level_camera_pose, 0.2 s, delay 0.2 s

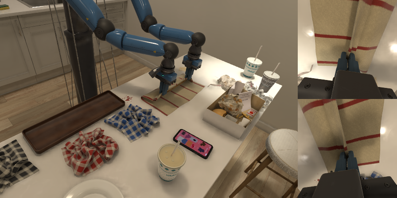R 127 582 792, 0 100 0, 72 0 -69, 7. L 284 582 958, 0 100 0, -73 0 68, 7. Base. Camera 1560, 6 63 78, 100 -9 0
R532645448500600500572500431007 L571645490500600500427500568007 B500500500

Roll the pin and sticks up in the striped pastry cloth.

R533645446500600500572500431032 L573645488500600500427500568035
